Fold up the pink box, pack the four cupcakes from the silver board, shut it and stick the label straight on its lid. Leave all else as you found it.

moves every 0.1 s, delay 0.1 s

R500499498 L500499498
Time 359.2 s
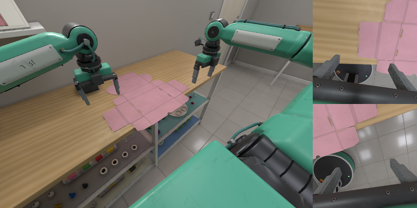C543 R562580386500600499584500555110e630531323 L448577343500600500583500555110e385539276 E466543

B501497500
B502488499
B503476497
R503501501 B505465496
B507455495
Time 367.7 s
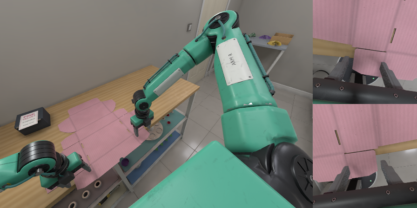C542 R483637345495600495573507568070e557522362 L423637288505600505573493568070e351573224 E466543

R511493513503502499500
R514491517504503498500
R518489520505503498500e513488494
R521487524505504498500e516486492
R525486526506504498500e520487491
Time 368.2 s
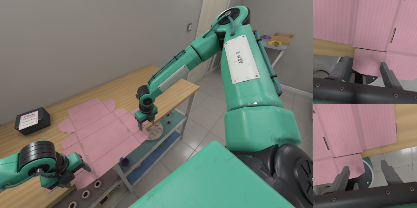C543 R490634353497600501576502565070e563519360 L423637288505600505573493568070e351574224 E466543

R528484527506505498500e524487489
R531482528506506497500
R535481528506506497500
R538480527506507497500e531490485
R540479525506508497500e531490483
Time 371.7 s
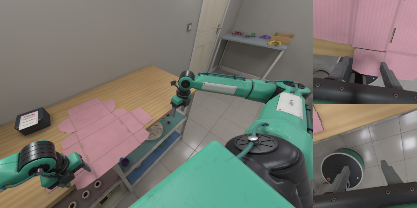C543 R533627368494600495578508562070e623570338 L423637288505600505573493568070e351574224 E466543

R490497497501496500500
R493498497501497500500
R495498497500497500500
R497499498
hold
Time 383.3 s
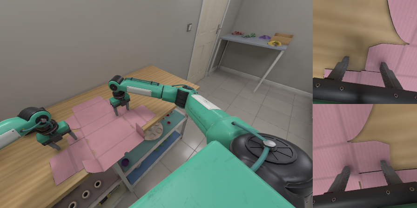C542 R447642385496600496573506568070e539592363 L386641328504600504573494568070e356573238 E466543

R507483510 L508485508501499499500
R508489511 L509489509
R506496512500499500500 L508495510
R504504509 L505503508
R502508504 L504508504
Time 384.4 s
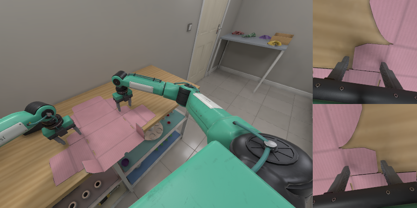C543 R450640391495600495572507569070e541590364 L390639334505600505572493569070e358572243 E466543

R500507498 L501506499
R500512497 L501512500
R498510496 L503510501
R496503496 L504506503
R495501496 L505505504
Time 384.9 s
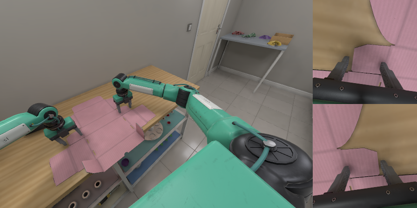C542 R449643391495600495573506569070e540592364 L390641335505600505572494569071e359574244 E466543

R496500496 L506505505
R498497498 L506501505
R500493500 L506497504
R500489500 L505492503
R499485497e498492502 L505487502
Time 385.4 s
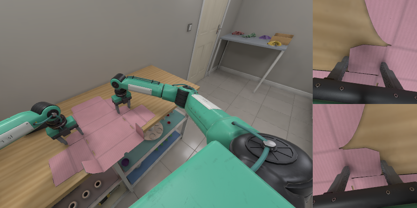C543 R448642390496600496573506568070e539592363 L392641335504600503572495569071e360573246 E466543

R497482494e497491502 L506481503
R495480492 L507479504
R493480491 L509479507
R491481489 L511480509
R489482488 L513481511
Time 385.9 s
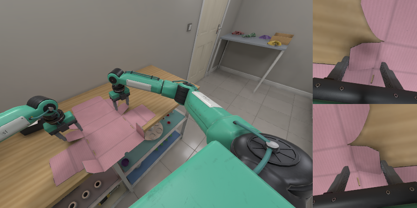C543 R447634388496600496573506568071e538587364 L393634337504600504572494569071e360570247 E466543

R489485488 L513484510
R499490497498500502500 L504489502502500498500
R510495508497500504500 L492495491504500497500
R516505514496500505500 L485505485505500495500
R515517513495500505500 L486516484505500495500
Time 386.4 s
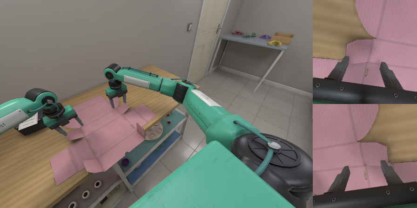C543 R444627385494600494573508568070e537585364 L396626339506600505572492569070e360567247 E466543

R510526508496500504500 L491526490504500496500
R503527502498500503500 L497528497
R497518496 L504519503501500499500
R494506493 L508505506
R492490490498500502500e493497500 L510490508502500498500
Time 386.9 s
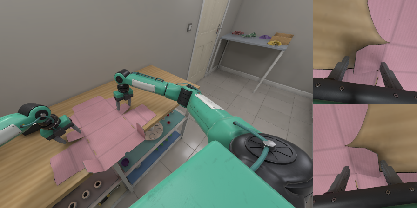C543 R449638390487599488572517567070e543592363 L392638335512599512571483568070e357575240 E466543

R491480489496500504495e495494501 L511480508504500496495
R488476487494500507500 L513477510507500493500
R487479486492500508490 L514479512508500491486
R487483486491500509500 L514483513509500490500
R486487486490499510490 L515487513510500490490
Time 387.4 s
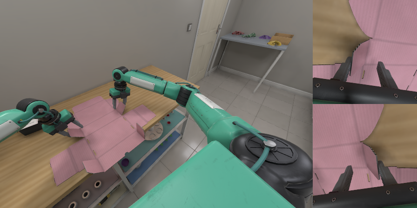C543 R443630385479596481570528565055e541591364 L397630341521596520569471566055e357574241 E466543

R487492486490499512500 L515493512511500489500
R488498486489500512489 L514498512511500489489
R489504487489500511500 L513504511511500489500e501517494
R488509487490500510491 L513509511510500489491
R488514488493500508500 L512515510507500492500
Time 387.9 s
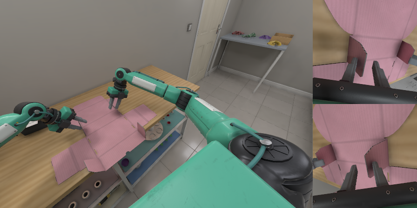C543 R436628378461585463562553558035e541598361 L405627347539584537561446558035e357581237 E466543

R489518489496500505494 L512518510504500496494
R492520491500500500500 L509523507500500501500
R494520494504500496500 L508527506496500504500
R496513498504501496500 L504523502
R500500499 L500502499499500502500
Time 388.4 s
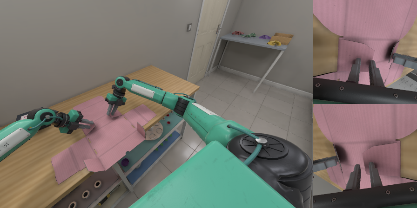C542 R430637373457581460559559556020e538604358 L409636353543581540559441556019e360587241 E466543

R507481504502500498500e502487506 L494484491498500502500
R514467511503500497500e504478510 L488468486497500503500
R519462516505500495500 L483462482495500506500
R522468518507500492500 L480467480493500508500
R521476518508500491500 L480474480492500508500
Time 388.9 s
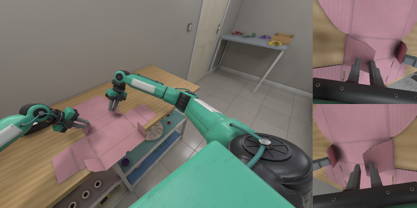C543 R435628377462585465562552558020e541597361 L405627348538585536562448559020e358580238 E466543

R522482516508500492540 L482481479492500508540
R534488507507500493540 L491488466493500507540
R548493498506500494540 L499494452494500506540
R556499497507500493525 L500498445493500507500
R555503501508500492500 L497502445492500509500
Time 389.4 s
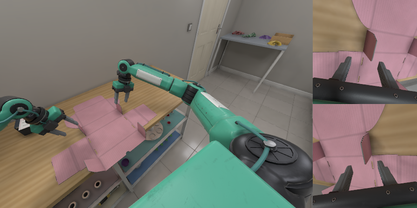C543 R452619382474594476568535564063e551589364 L399619332526593525568464564063e353571230 E466543

R551509505509500490500e535493499 L492508449490500510500
R547515507509500489500e531493498 L490514453490501509500
R540521508508500491500 L490522459491501508500
R533527507506500493500 L492528466493500507500
R523531504504500495500 L494531476495500505500e499507491
